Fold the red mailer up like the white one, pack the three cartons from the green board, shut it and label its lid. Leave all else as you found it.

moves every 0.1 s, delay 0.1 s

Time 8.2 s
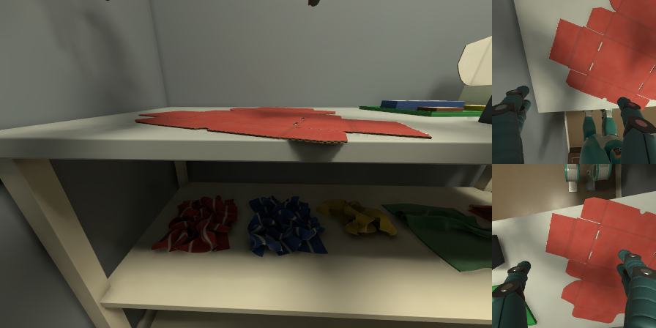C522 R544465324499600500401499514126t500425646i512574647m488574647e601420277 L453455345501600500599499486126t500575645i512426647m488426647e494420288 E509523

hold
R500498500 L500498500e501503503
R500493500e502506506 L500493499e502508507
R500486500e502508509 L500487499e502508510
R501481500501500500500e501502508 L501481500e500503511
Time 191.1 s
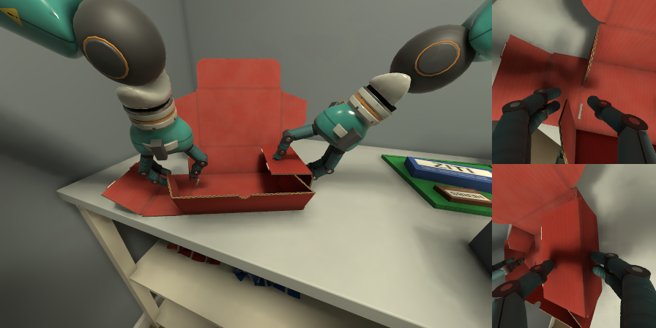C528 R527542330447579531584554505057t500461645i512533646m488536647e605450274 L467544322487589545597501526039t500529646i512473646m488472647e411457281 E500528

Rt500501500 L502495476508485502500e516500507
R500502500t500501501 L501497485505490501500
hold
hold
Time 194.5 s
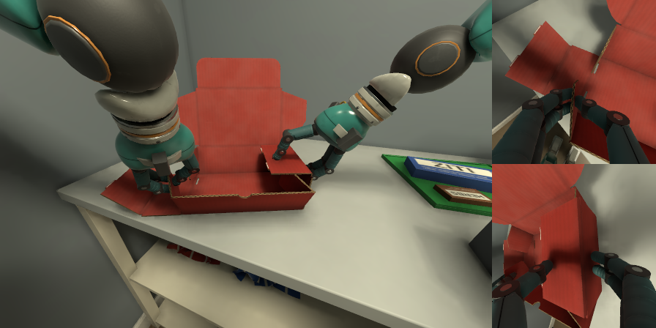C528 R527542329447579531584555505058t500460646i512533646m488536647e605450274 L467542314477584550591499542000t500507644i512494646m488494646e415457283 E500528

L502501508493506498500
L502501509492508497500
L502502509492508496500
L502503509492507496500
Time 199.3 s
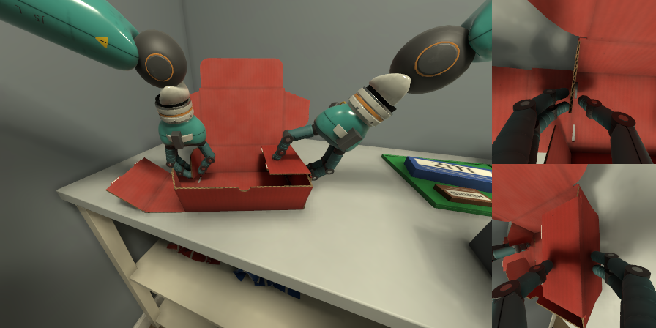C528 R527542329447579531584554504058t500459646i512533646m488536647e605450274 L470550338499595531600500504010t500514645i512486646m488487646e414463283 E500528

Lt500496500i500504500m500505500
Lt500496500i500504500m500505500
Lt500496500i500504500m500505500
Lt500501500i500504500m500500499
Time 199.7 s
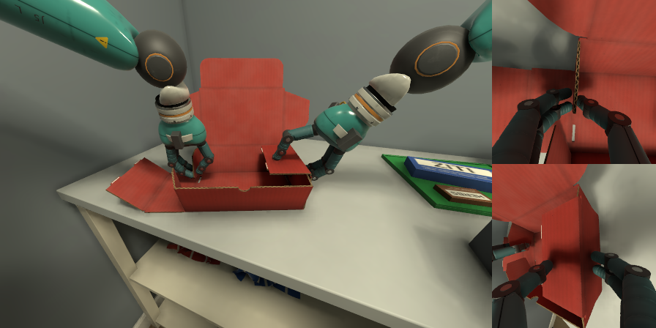C528 R527542329447579531584554504058t500459646i512533646m488536647e605450274 L470550338499595531600500504002t500510646i512490646m488492647e414463283 E500528

Lt500501500i500504501m500499500
Li500505500
Lt500486494i500508496m500511496
Lt500474485i500516490m500521490
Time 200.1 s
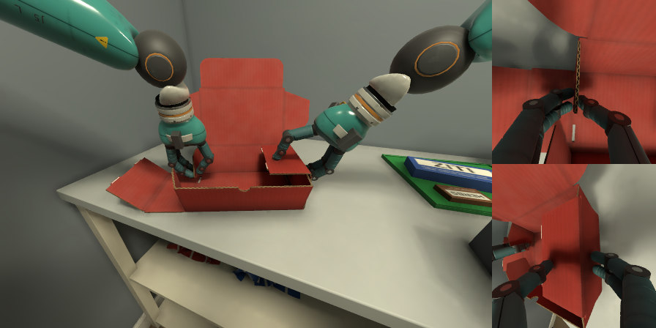C528 R527542329447579531584554504058t500459646i512533646m488536647e605450274 L470550338499595531600500504000t500510646i512493647m488492647e414463283 E500528

Lt500467478i500523485m500526485
L500500500
Lt500470480
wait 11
L500499500
hold
hold
hold
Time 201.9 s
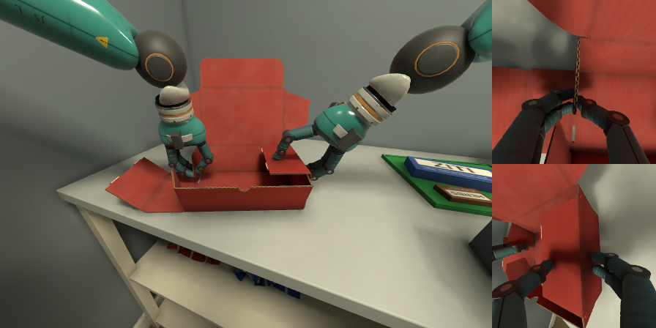C528 R527542329447579531584554504058t500459646i512533646m488536647e605450274 L470550338499595531600500503000t500507644i512494646m488494646e414463283 E500528

L500503499
L500507498
L500509497
L500511497
L500513498
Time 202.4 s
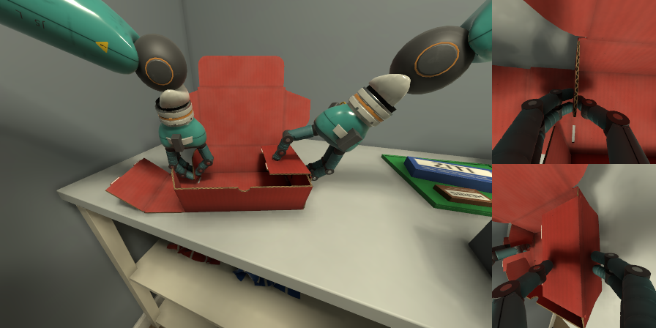C528 R527542330447579531584554504058t500459646i512533646m488536647e605451274 L470552337499595531600500504000t500507644i512494645m488494646e414464283 E500528

L500513498
L499510499
L499508500
Lt500471482i500523489m500526485
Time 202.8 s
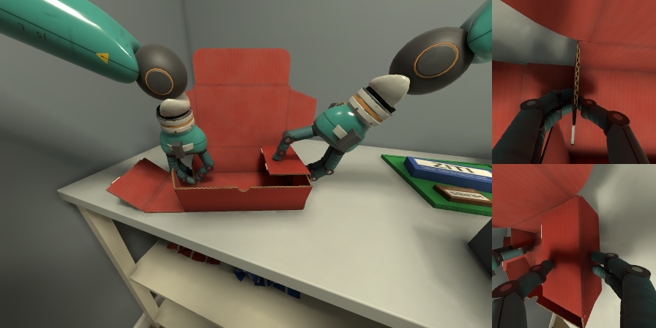C528 R527543330447579531584554504058t500459646i512533646m488536647e605451274 L471554337499595532600499504000t500507644i512494644m488493646e414465283 E500528

hold
hold
R499503502 L499507500
R499505503500501501500 L499508501
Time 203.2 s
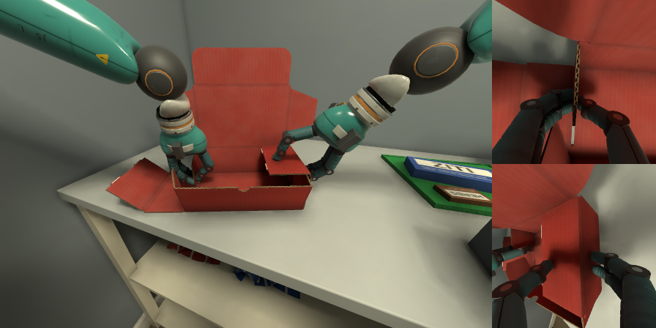C528 R527543330447579531584554504058t500459646i512533646m488536647e604451274 L471554337499595532600499504000t500507644i512494644m488493646e414465283 E500528

R499507504 L499509501
R499507505500501501500 Li500522489m500527484
R499506504
hold
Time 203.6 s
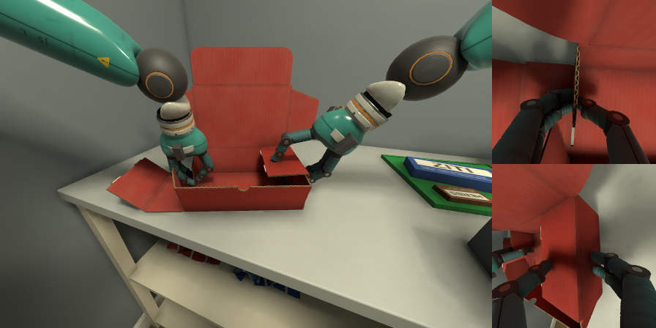C528 R527544330446578532583556504060t500457645i512533646m488536647e604453275 L471555337499595532600499504000t500507644i512494644m488493646e414466284 E500528

hold
R499506503499501495500t500506500m500498500
R499508503499500491500t500509499i500497499m500495499e481487509
R499509503500500489500e484494508
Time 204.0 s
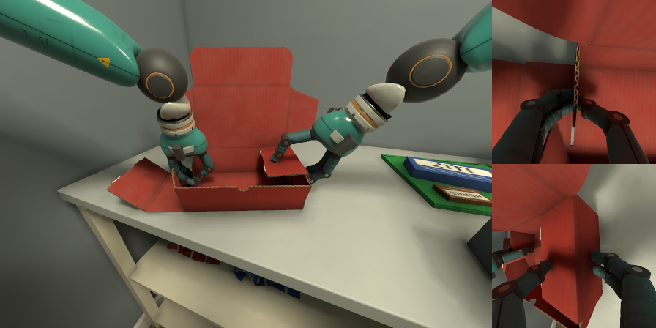C528 R527544330448579532584553504060t500458645i512533646m488536647e601449276 L471555337499595532600499504000t500507644i512493644m488493646e414466284 E500528

R500512503500501488500t500508500e487500507
R501513503499501487500i500498500e484500509
R501516503499501486500 Lt500472482m500528483
R500518502498501486500
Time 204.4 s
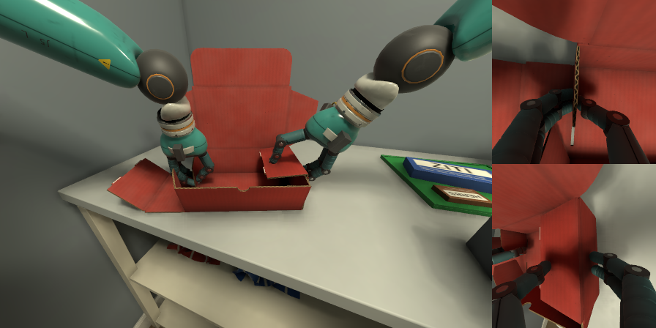C528 R527544331458584534590543505057t500457644i512530646m488533646e598448278 L471555337499595532600499504000t500507644i512493644m488493646e415466284 E500528

R501521502498501485500
R501523502498501484500m500499500
R501525502498501483500
R501528502498501482500t500511501i500499500m500498500
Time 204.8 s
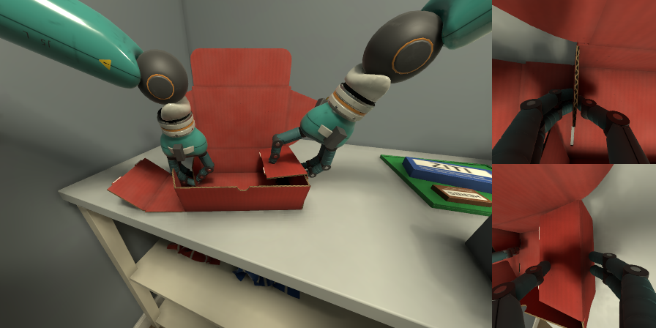C528 R527543331466587535594534505057t500457643i512530646m488531646e594446279 L470555338499595533600500504000t500507644i512494644m488494646e415466284 E500528

R499502504499500500500t500512502i500498500m500498500 L499503504499500500500
Rt500513502i500497500m500497500
Rt500513501i500497500m500496500 Lt500470480m500525485
Rt500507500i500499500m500498500 L499502501
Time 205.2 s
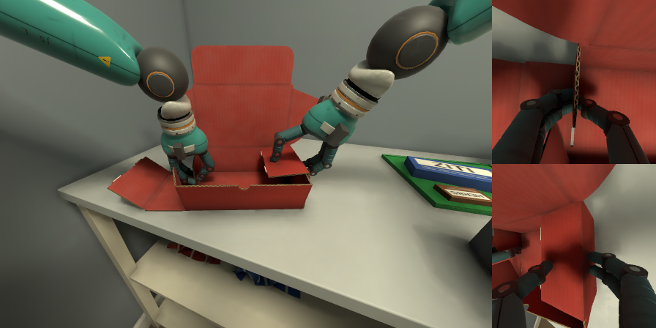C528 R527542331463586534592538505053t500460645i512529646m488531646e597446278 L471554337499595533600499504000t500507644i512494644m488493646e414465284 E500528

hold
Rt500508499m500496499 L499505500499500500500
hold
Ri500498500 L499505500
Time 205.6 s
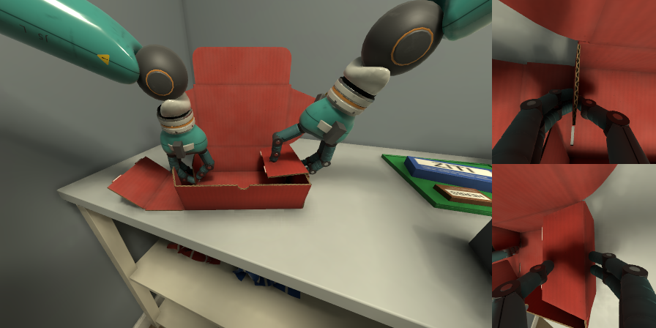C528 R526542331465587534593535506052t500461645i512529646m488532646e596445278 L471554338499594533600499504000t500507644i512493645m488493646e414465284 E500528

hold
Li500523488m500526485
hold
R501504500499503497500t500506500i500499500m500498500
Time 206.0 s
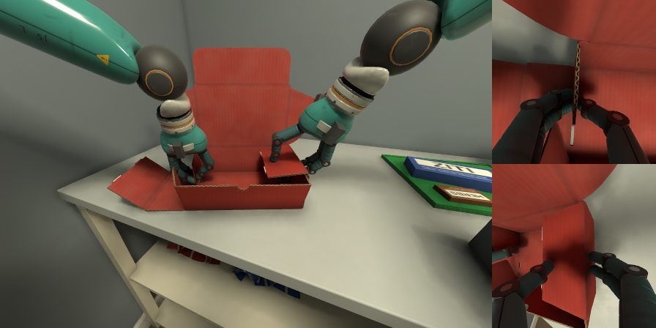C528 R526542331466587535594535506052t500462645i512530646m488532646e596445278 L471554338499594533600499504000t500507644i512493645m488493646e414465283 E500528

R501502499497508494500t500497501i500509501m500508501 L500507499
R501501497495512492500t500486501i500521501m500519501e482491505 L499509499
R501500497494513492500t500482500i500525500m500523500 L499510499
R499498496493513492500t500483499 L499509500
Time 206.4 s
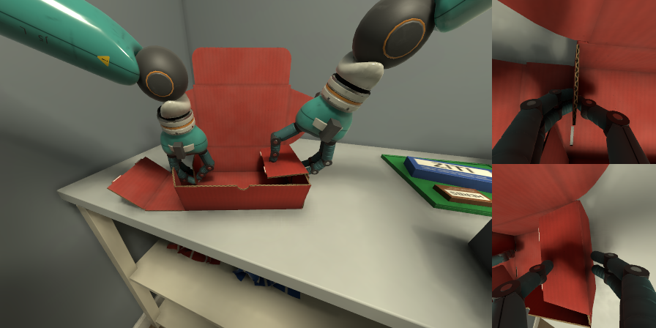C528 R527541330476591534596528493070t500455646i512541648m488542648e590442279 L471554338499594533600499504000t500507644i512493645m488493646e415466283 E500528

R498497496493514492500t500487499 L499510500
R499497496493514492500
R499498496492515493500t500495499
R499498496492516494500t500498499
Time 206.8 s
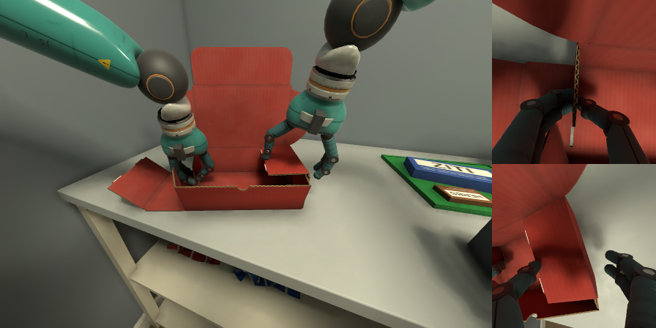C528 R527540328493596528594515471098t500439645i512555647m488555647e582439281 L471555338499594534600499504000t500507644i512493644m488493646e415466284 E500528

R499498496491517494500t500500499
R499498496491517494500t500502500
R498498495492516495500t500503501
R498499495493516498500t500504501
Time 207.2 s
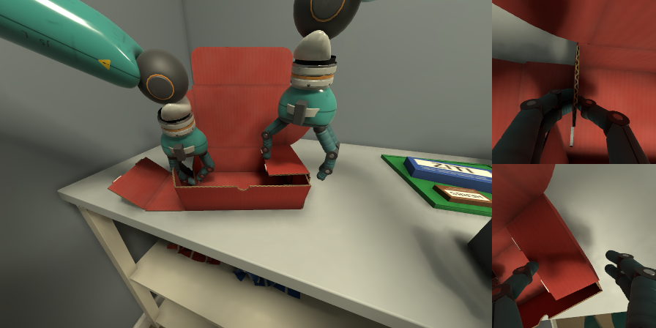C528 R527538325507599516585502447100t500438644i512555647m488555647e575439283 L471555338499594534600499504000t500507644i512493644m488493646e415466283 E500528

R498500495493517500500t500505501
R498501495493517501500t500506501e493502502
R498501495493517501500t500506501
R497501495495517502500t500506501
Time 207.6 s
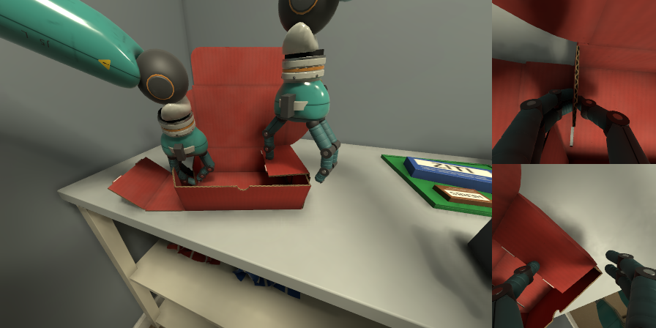C528 R525537322509600504569496428098t500440645i512555647m488555647e573440284 L471555338499594534600499504000t500507644i512493644m488493646e415466283 E500528

R496503495499517503500t500506501
R495505496502517503500t500506501
R495506496504517503500t500506501
R494506496504518504500
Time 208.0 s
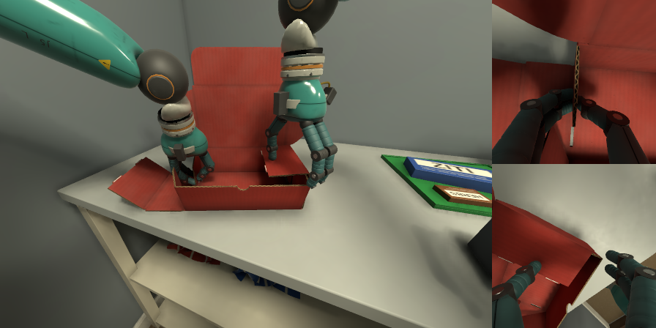C528 R523537320506600502551499414096t500442645i512555647m488555647e573439283 L471555338499594534600499504000t500507644i512493644m488493646e415466284 E500528

R494506496505518504500
R495507497506516504500t500505501
R496508498509512503500
R496509498511510503500
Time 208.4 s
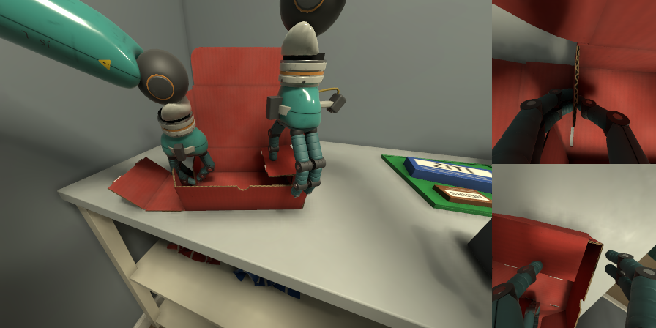C528 R520539318500599512525512404094t500444646i512555647m488555647e571435282 L471555338499594534600499504000t500507644i512493644m488493646e415466284 E500528

R496509498511509503500e489492498
R497508498509507502500e494498500
R498505499
R499503500501501501500t500503500
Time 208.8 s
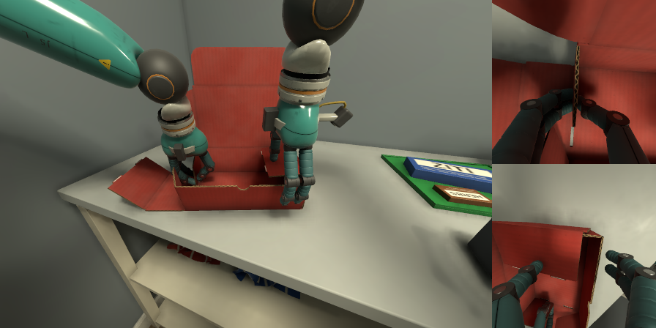C528 R519542318500596528513528405094t500444646i512555647m488555647e568432281 L471555338499594534600499504000t500507644i512493644m488493646e415466284 E500528

R500502500
hold
Rt500502500
Rt500508500i500493500m500492500
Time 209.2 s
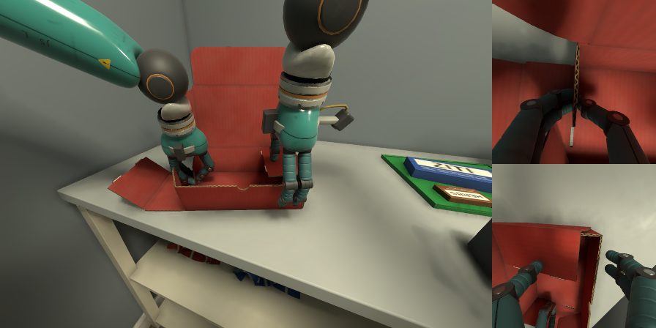C528 R519542318499596528513528405094t500444646i512555647m488555647e568432281 L471555338499594534600499504000t500507644i512493644m488493646e415466284 E500528

R500502502500501501500t500512500i500488500m500488500
R501501503m500488500
R501501503501502501500t500510500i500488500m500488500
R501502503501502501500t500508500i500495500m500495500
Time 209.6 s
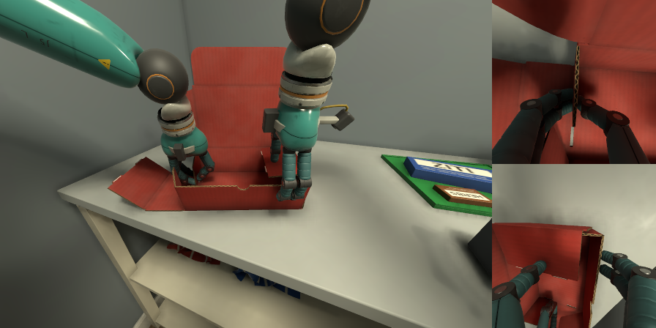C528 R519541319498595530511530405075t500451645i512544647m488543647e568432281 L471555338499594534600499504000t500507644i512493644m488493646e415466284 E500528

R501502504501501501500t500507500i500501500m500495500
R501502505500501501500t500509500i500501500m500501500
R501502505500501501500t500502500i500496500m500496500
R501502505t500516498i500484498m500484498
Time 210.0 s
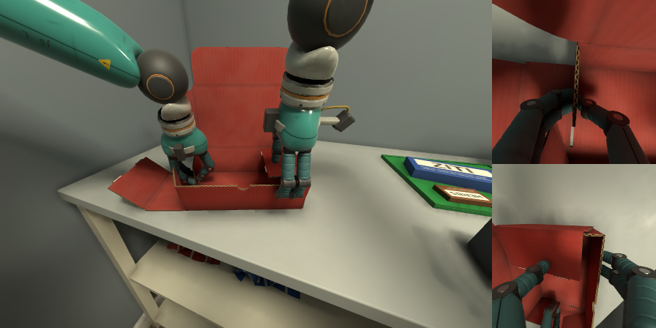C528 R519541319497595531509531405072t500455645i512545647m488543647e569432281 L471555338499594534600499504000t500507644i512493644m488493646e415466284 E500528

R501503506t500529494i500473495m500473495
Rt500535491i500470494m500470493
R499502505t500533491i500470493m500470493 Lt500471481i500524487m500525486
R498503505497501500500t500526493i500473494m500472494
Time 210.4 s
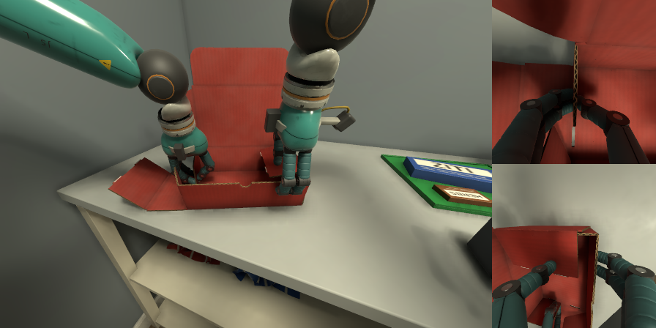C528 R520541320498595532510532406048t500470643i512536646m488535646e569432281 L471555338499594534600499504000t500507644i512493645m488494646e415466284 E500528

R498505506495501500500t500515497i500479496m500479496
R499506505493501500500t500506500i500486498m500485498
R499506504493501501500t500497503i500494500m500492499
R499507504494501501500t500494503i500496500m500494499
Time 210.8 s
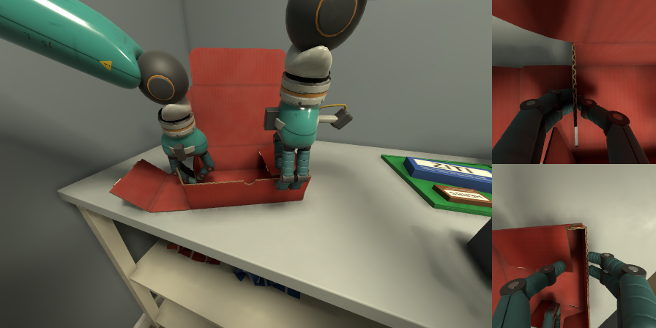C528 R520542321498596527510527404030t500479641i512526645m488526646e569434282 L471555338499594534600499504000t500507644i512493645m488494646e415466284 E500528

R499507504t500493504i500497500m500495500
Rt500491504i500498500m500496500
R499507504498500500500t500490504i500499500m500497500
Ri500499500
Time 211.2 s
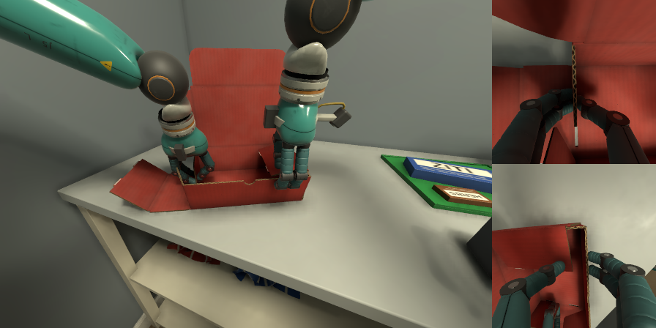C528 R519541321498597525509525404031t500478641i512527646m488527647e570435282 L471555338499594534600499504000t500507644i512493645m488494646e415466284 E500528

R500508504t500490504m500498499
Rt500490504i500500499
R501506503502500501500t500489504i500501500m500499500 L499510498
R502504502507500501500t500488503i500505500m500504500 L499511498
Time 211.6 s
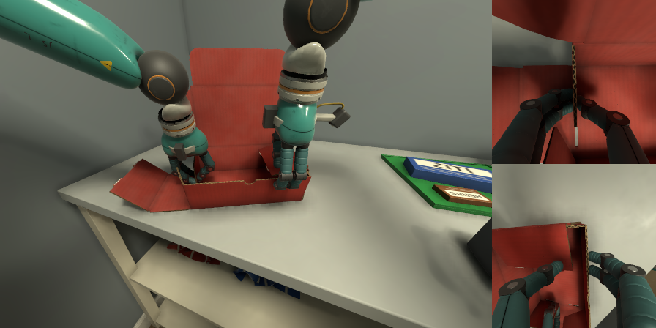C528 R519541321498596526509526404036t500475643i512528646m488528647e570434282 L471555338499594534600499504000t500507644i512493645m488494646e415466284 E500528

R503501502511500501500t500487503i500509501m500509500e502497498 L499512498
R502498501512499501500t500490501i500510500m500510499 L499514498t500470480i500523488
R501496501510499502500t500494501m500507500
R500496501507500501500t500495500m500504500
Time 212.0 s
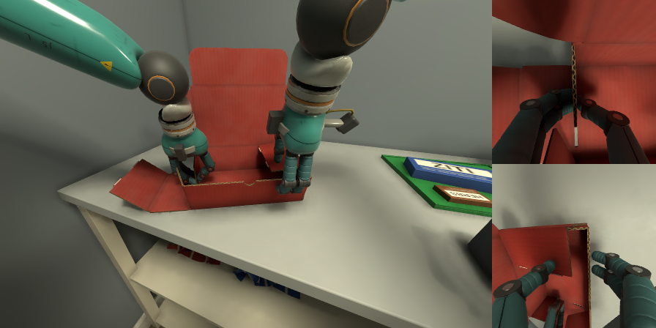C528 R520541321496591542510542410058t500462645i512537647m488536646e571433281 L471555338499594534600499504000t500507644i512493644m488494646e415466284 E500528

R499498503504500501500 L498515498
R499499504502500500500
R500500504501500500500
R499499504502500500500
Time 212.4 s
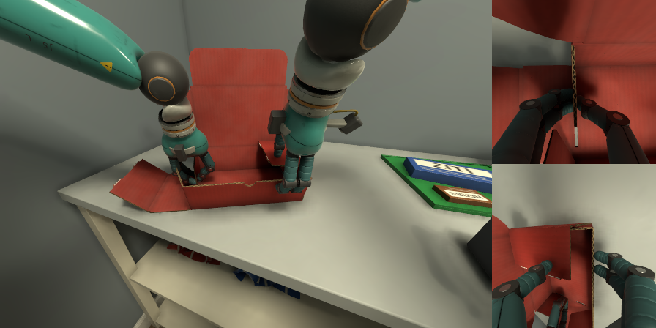C528 R520540322495589546509546412063t500459645i512538646m488538647e571433281 L471555338499594534600499504000t500507644i512493644m488494646e415466284 E500528

Rt500501500i500499500m500499500
Rt500506500i500495500m500495500
Rt500511499i500492499m500491499
Rt500513498i500490499m500490498
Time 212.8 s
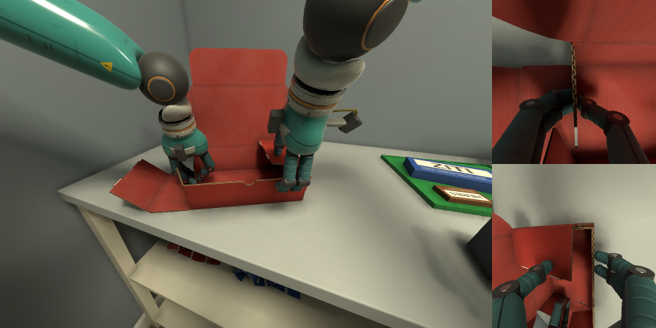C528 R520539322495588548509548413056t500462645i512536646m488536647e572433281 L471555338499594534600499504000t500507644i512493644m488494646e415466284 E500528

Rt500506499i500495499m500495499
R500501502t500504500i500495500m500495500
R500501503
R500501505t500501500
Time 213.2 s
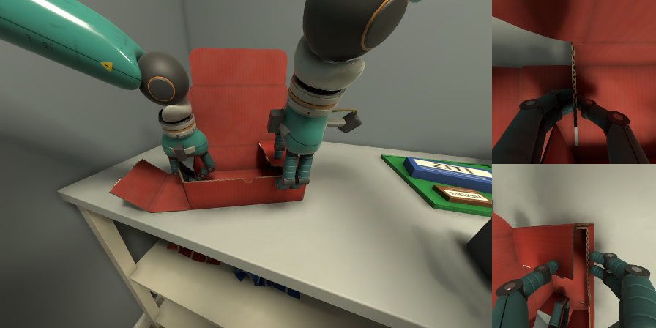C528 R520539322495588548509548413044t500469645i512530646m488530646e572433281 L471555338499594534600499504000t500507644i512493644m488494646e415466284 E500528

R500501506
R499501506m500498500
R499501506t500499501
R499501505
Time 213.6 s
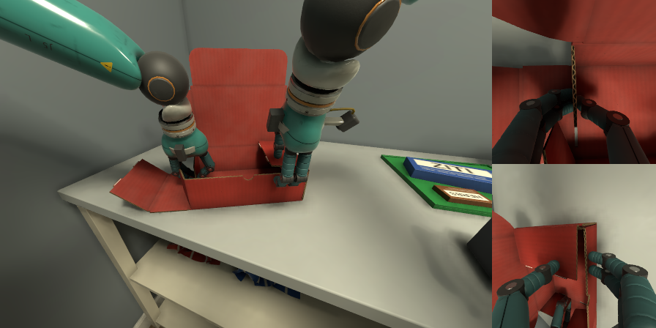C528 R520539324495588548509548413042t500470644i512529646m488529646e571433281 L471555338499594534600499504000t500507644i512493644m488494646e415466284 E500528

R500501505m500499500
R500501506
Rt500499500
Ri500500501
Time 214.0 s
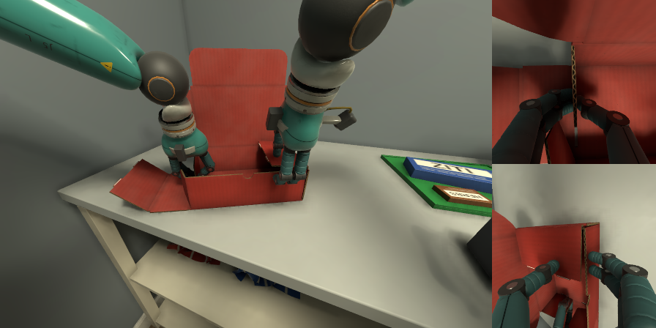C528 R519539325495588547509548413043t500469645i512529646m488530646e571434281 L471555338499594534600499504000t500507644i512493644m488494646e415466284 E500528

hold
hold
R500502503495500499500i500499500
R500503505490500498500
R499503506488500498500
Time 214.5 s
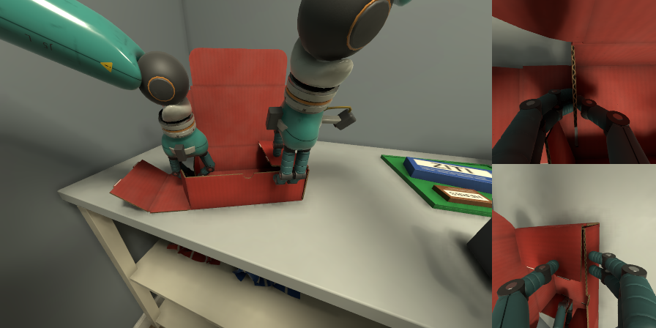C528 R520539325496589545509545411044t500469645i512529647m488530647e571433281 L471555338499594534600499504000t500507644i512493644m488494646e415466284 E500528

R500503506489500499500
R500504505489500499500
R500504505488500498500
R500505505488500498500
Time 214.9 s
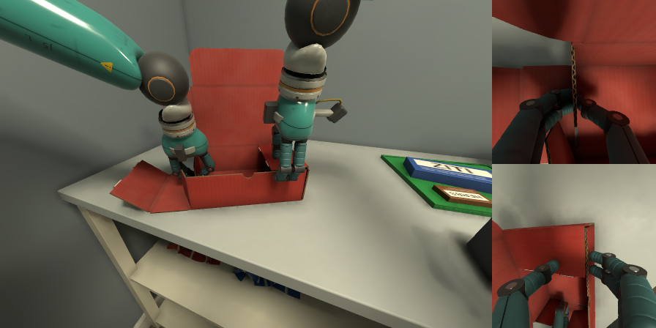C528 R519540326498596528510528404044t500469645i512530647m488530647e570436283 L471555338499594534600499504000t500507644i512493644m488494646e415466284 E500528

R500505505488500498500
R501505505488500498500
R501505505488500498500
R501506504488500498500
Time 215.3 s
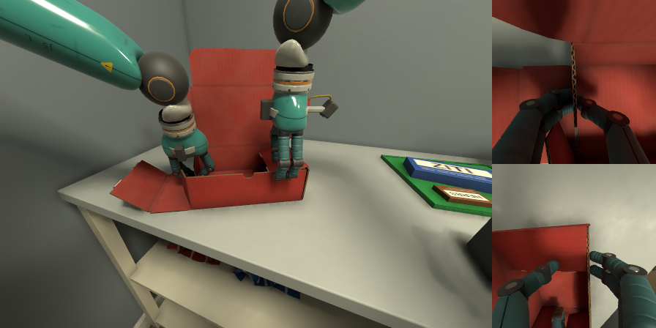C528 R519541327501599510511510401044t500469645i512530647m488531647e570443285 L471555338499594534600499504000t500507644i512493644m488495646e415466284 E500528

R500506504489500499500
R500505503493500499500
hold
hold
